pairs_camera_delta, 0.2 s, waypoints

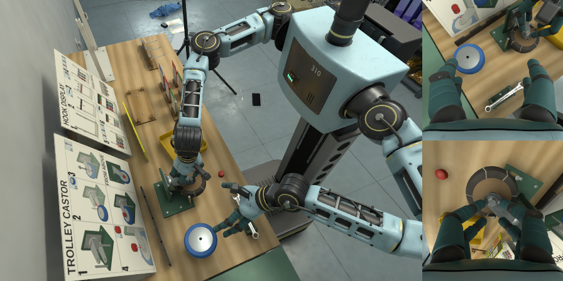R -80 113 862, -9 53 84, -70 57 -43, 23, tips 18 -19 131, 19 19 131, -19 19 131, -19 -19 131. L 43 193 733, -64 35 69, 20 -79 58, 112, tips 19 66 132, 19 -66 131, -19 -66 131, -19 66 131. Base. Camera 1672, 1 -59 -81

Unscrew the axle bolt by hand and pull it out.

R: position x=+9 y=-4 z=+4 rotation rx=-1.2 ry=+20.7 rz=+28.2 grip=-1 thumb thumb_x=+0 thumb_y=+0 thumb_z=+0 index index_x=+0 index_y=+0 index_z=+0 middle middle_x=+0 middle_y=+0 middle_z=+0 ring ring_x=+0 ring_y=+0 ring_z=+0 | L: position x=+0 y=+0 z=+0 rotation rx=+0.0 ry=+0.1 rz=-0.1 grip=-1 thumb thumb_x=+0 thumb_y=+0 thumb_z=+0 middle middle_x=+0 middle_y=+0 middle_z=+0 ring ring_x=+0 ring_y=+0 ring_z=+1 | base forward=+0 left=+0 turn_left=+0.0
